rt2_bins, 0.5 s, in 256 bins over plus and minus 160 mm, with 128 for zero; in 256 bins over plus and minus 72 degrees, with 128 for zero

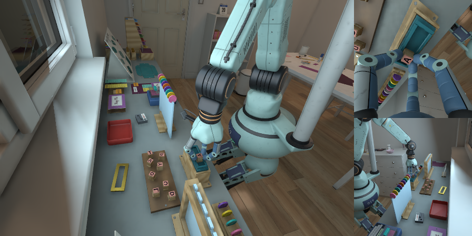R 276 284 101, -6 -1 -100, -97 -23 6, 15, tips 0 -29 146, 7 4 147, -8 4 147. Camera 423 643 515, -11 -80 -59, -99 8 8

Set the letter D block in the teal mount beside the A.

0 127 128 129 128 128 128 227 128 125 129 128 128 128 128 128 128
